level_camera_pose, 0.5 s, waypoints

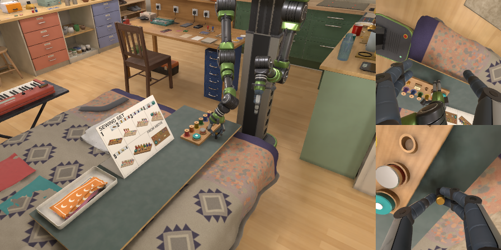R 161 999 1365, 0 100 0, 100 0 6, 7, tips 0 -12 145, 12 12 146, -12 12 146. L 373 785 1332, -1 100 -1, -25 -1 -97, 100, tips 0 59 146, 12 -58 146, -12 -58 146. Base. Camera 1042, -1 56 83, 100 1 0
R540750591500600500600500506007t500500500i500500500m500500500 L593696583499600499475499403100t500500500i500500500m500500500 B500500500

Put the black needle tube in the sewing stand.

R539741594500600500600500506000t500505498i500494498m500494498 Li500500501m500500501
